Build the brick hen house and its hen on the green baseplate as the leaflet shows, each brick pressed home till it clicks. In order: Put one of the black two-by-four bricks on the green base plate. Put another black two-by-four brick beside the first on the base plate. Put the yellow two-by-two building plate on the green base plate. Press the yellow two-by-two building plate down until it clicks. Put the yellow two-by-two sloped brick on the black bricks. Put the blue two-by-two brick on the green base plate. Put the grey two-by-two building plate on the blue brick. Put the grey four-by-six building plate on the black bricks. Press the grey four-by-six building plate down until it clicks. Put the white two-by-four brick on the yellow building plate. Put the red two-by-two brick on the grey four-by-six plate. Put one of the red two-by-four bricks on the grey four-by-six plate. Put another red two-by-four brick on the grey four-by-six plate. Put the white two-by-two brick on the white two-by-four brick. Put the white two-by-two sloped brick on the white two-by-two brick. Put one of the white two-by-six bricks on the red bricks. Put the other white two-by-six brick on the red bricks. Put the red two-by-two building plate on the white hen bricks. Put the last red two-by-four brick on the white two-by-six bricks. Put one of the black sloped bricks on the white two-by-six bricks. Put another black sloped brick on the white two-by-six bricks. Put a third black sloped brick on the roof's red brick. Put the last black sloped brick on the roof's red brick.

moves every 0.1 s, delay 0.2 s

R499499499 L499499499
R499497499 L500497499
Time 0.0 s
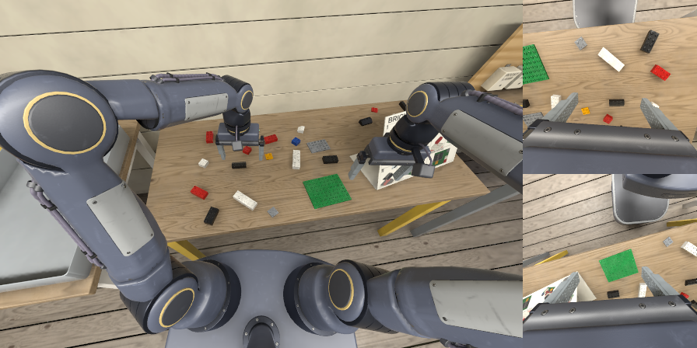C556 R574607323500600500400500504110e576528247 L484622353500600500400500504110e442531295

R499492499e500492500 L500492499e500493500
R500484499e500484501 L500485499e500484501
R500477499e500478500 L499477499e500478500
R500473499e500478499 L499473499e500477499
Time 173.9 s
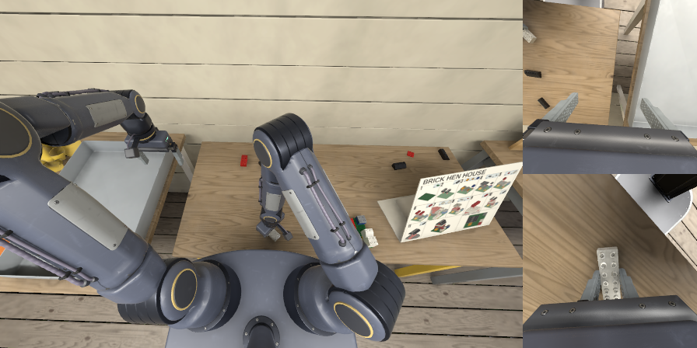C556 R507702317500600500429500430030e509565316 L416630355500600500400500504110e421532287

hold
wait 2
R501491499
R505482499
R520474501500496500500
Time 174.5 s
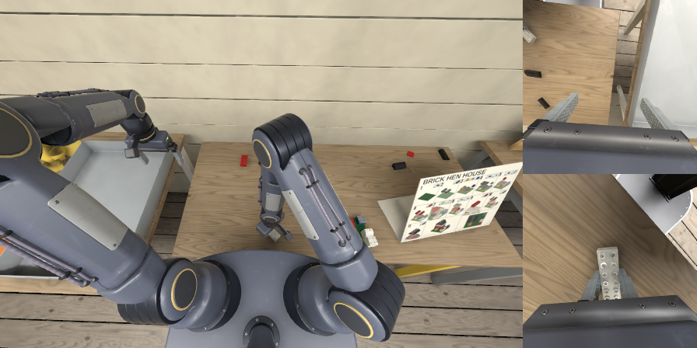C556 R508701317500600500429500430030e510564316 L416630355500600500400500504110e421532287

R537472502500491500500
R552474502500485500500
R561479502500479500500
R566483503500476500500e576484504
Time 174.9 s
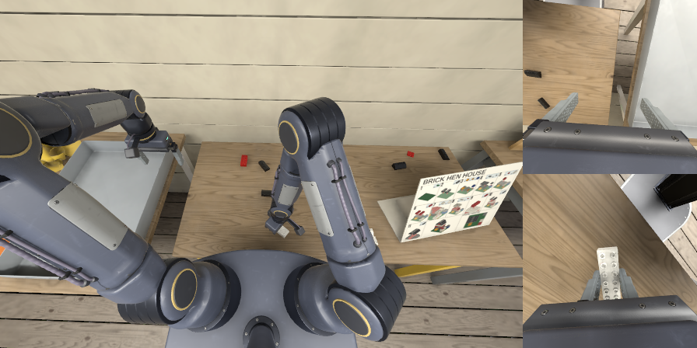C556 R521690318500600500438500422030e526553316 L416630355500600500400500504110e421532287

R566485503500475500500e590489498
R565487504500475500500e597493487
R565488503500475500500e594497474
R567489503500475500500e586500464
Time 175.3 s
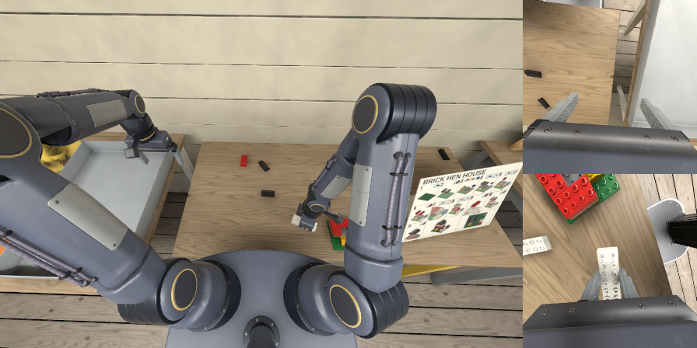C556 R544684319499600500465500406030e551549315 L416630355500600500400500504110e421532287

R567491503500476499500e572502460
R560498502500482499500e552506468
R551505502500488500500e537510478
R530512501500494500500
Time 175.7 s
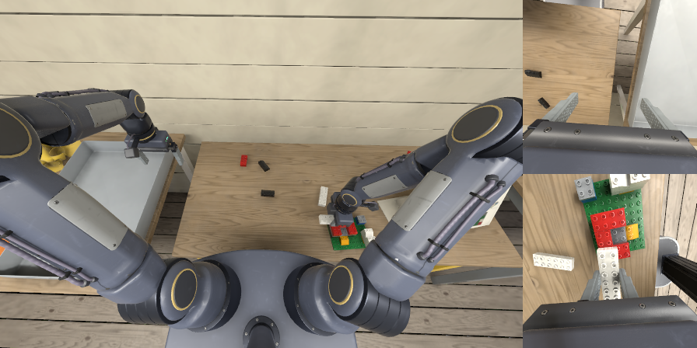C556 R574681320500600500501500400030e591549298 L416630355500600500400500504110e421532287

R513515500
R503511500
hold
hold
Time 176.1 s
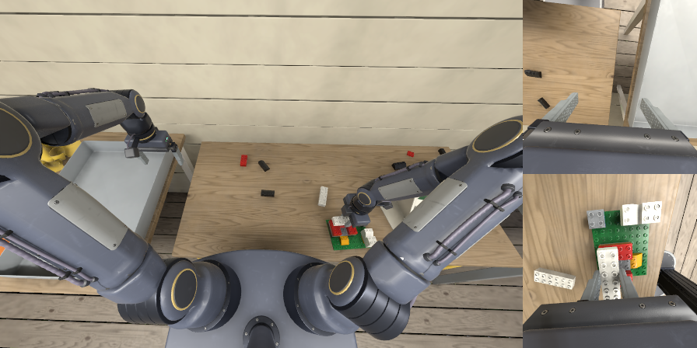C556 R583686321500600500506500400030e596553298 L416630355500600500400500504110e421532287

hold
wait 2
R498499499
hold
hold
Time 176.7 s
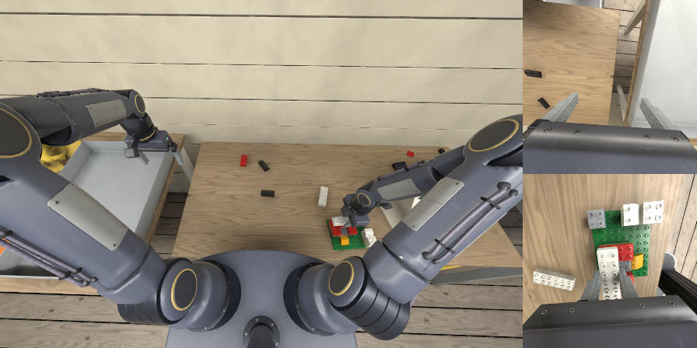C556 R583686321500600500506500400030e596553298 L416630355500600500400500504110e421532287

hold
R500502499
R500504500
R500505500
R500504500
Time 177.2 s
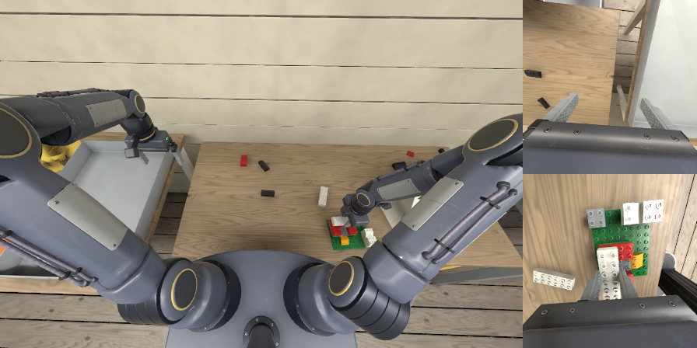C556 R582686320500600500506500400030e596554300 L416630355500600500400500504110e421532287

R500504499
R500504499
R500503499
R500503499
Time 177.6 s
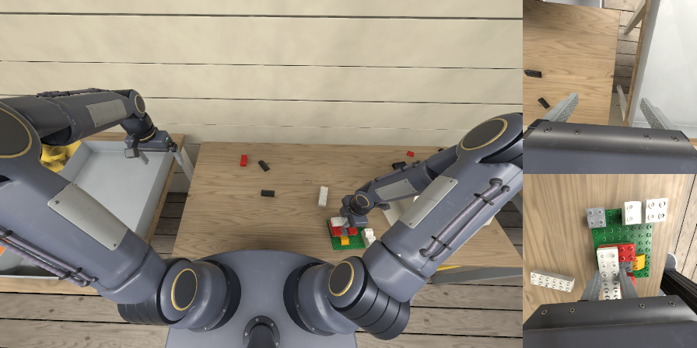C556 R582688321500600500506500400030e595555301 L416630355500600500400500504110e421532287

hold
hold
R500508499
R500512499
R500515499
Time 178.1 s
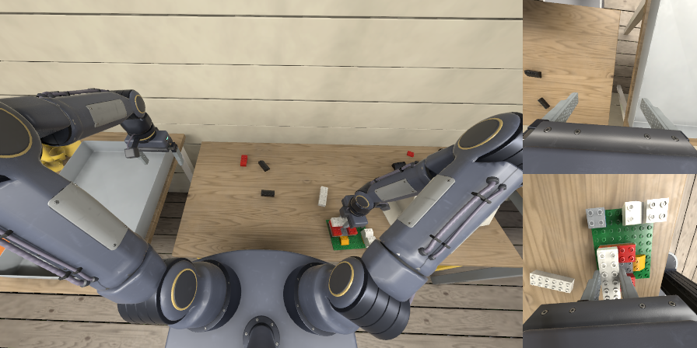C556 R583689321500600500506500400030e595555302 L416630355500600500400500504110e421532287

R500517499
hold
R500513499
R500508499
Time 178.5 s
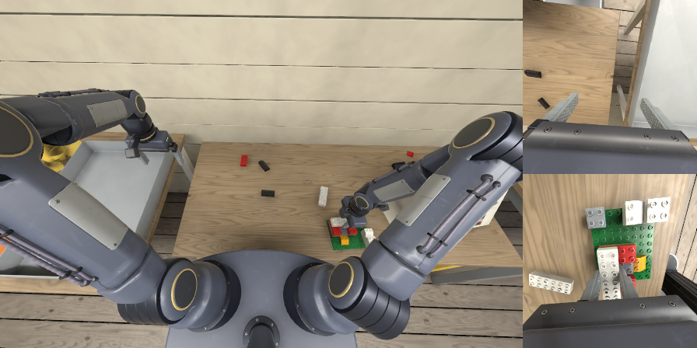C556 R583690321501600500506500400030e595556304 L416630355500600500400500504110e422533288

R500503499
R500502499
hold
hold
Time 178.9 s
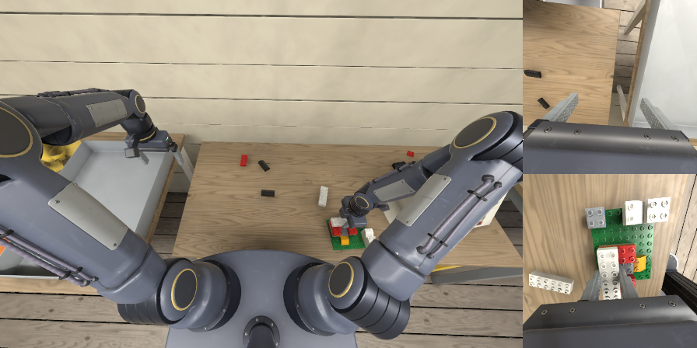C556 R583689321501600500506500400030e594555303 L416630355500600500400500504110e421532287

hold
R499502499500500501511
hold
hold
R500501499
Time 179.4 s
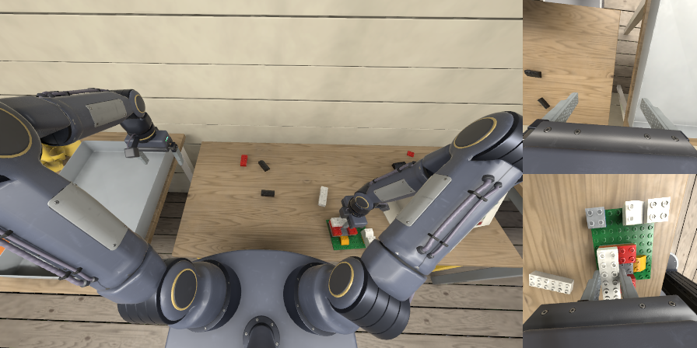C556 R583689321501600500506500400031e595555303 L416630355500600500400500504110e421532287

hold
hold
hold
R500492499500500500540
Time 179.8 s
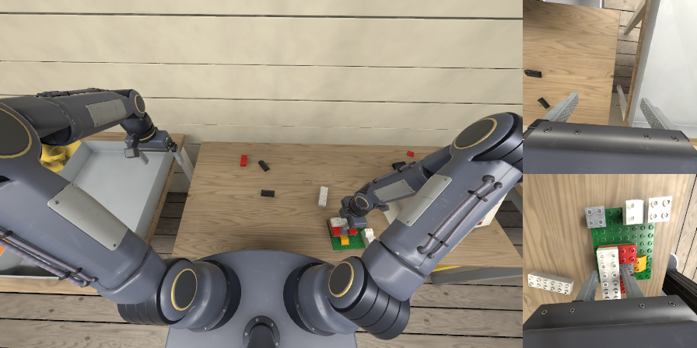C556 R582690321500600500506500400041e595556303 L416630355500600500400500504110e421532287

R499483500500500500540
R498474504500501500540
R495469512500503500540
R490477529500508500540
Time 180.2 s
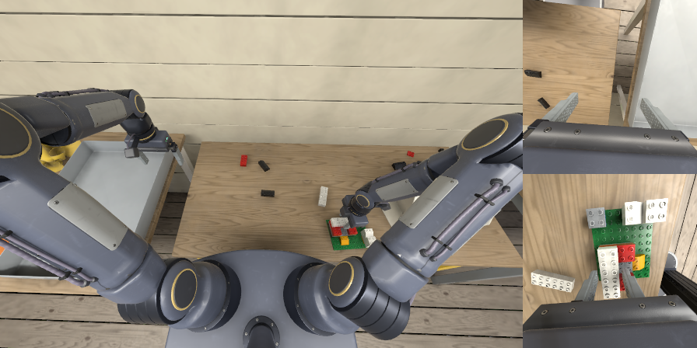C556 R582687321500600500506500400050e596554299 L416630355500600500400500504110e421532287

R485490546500513500532
R481505555500516500500
R481514555500517500500
R483523548500515500500
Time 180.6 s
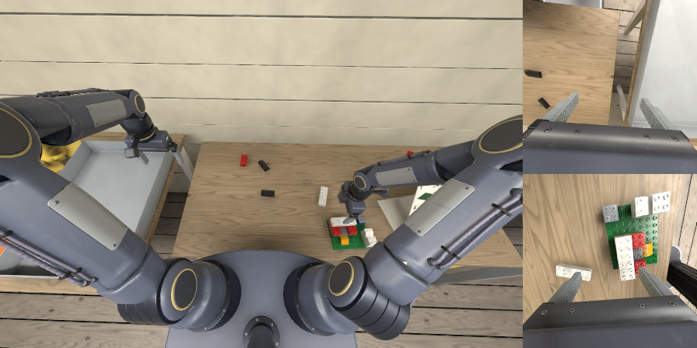C556 R578678336500600500492500400110e593553301 L416630355500600500400500504110e421532287

R487528539501512500500
R493526523501508500500
R497520510
R499510502
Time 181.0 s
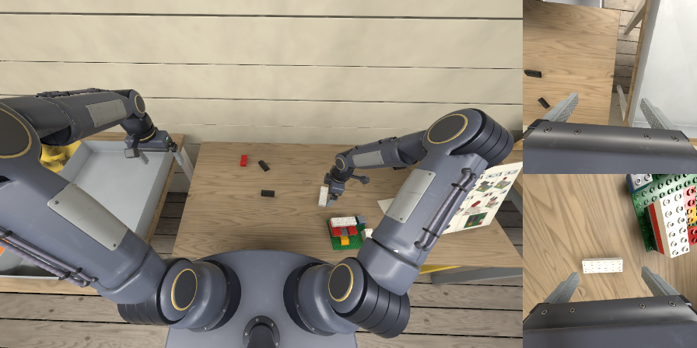C556 R572686353500600500473500404110e590562313 L416630355500600500400500504110e421532287

R500503500
hold
hold
R501506499
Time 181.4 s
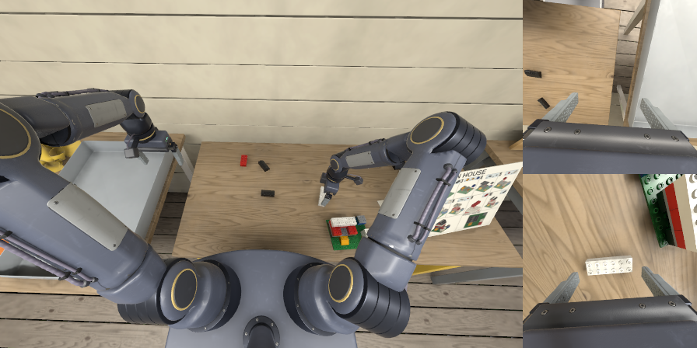C556 R571692356500600500470500405110e588567317 L416630355500600500400500504110e421532287

R501512499
R501518499
R500520500
R500517499
